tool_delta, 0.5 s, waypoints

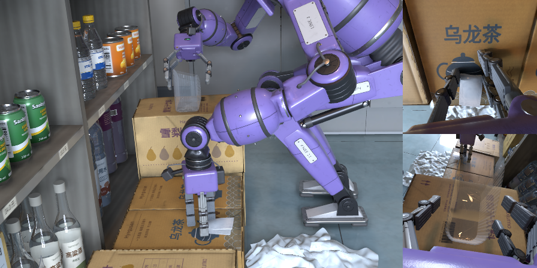R -68 438 1592, -5 69 -72, -100 0 7, 112. L -36 691 1143, 0 100 0, -13 0 99, 43. Camera 916, -2 36 93, 100 6 0

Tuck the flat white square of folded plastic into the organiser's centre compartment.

R496500484500498500500 L499502497497502502498
